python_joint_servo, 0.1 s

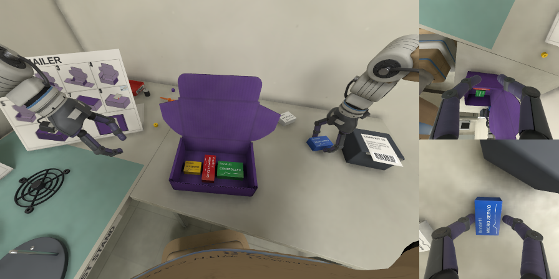R joints 122 57 -135 89 -70 15 -61, 394 -479 825, 0 0 -100, -100 -1 0, 49, tips 0 -33 146, 0 33 146. L joints 128 43 -120 108 -52 32 -17, 399 196 942, 0 -42 -91, 100 0 0, 30, tips 0 24 146, 0 -23 147. Torso joints 409. Base. Head -9 50. Camera 106 -12 1273, 63 -9 -77, -15 -99 0
right.servo_j([2.121, 0.988, -2.357, 1.557, -1.213, 0.268, -1.072])
right.gripper.move(0.049)
right.move_thumb(0.000, -0.033, 0.146)
right.move_index(0.000, 0.033, 0.146)
left.servo_j([2.236, 0.750, -2.093, 1.887, -0.903, 0.560, -0.294])
left.gripper.move(0.030)
left.move_thumb(0.000, 0.024, 0.146)
left.move_index(0.000, -0.023, 0.147)
torso.move(0.409)
base.move(0.000, 0.000, 0.000)
head.move(-0.150, 0.881)

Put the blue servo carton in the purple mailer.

right.gripper.move(0.026)
right.move_thumb(0.000, -0.025, 0.146)
right.move_index(0.000, 0.024, 0.146)
head.move(-0.148, 0.880)
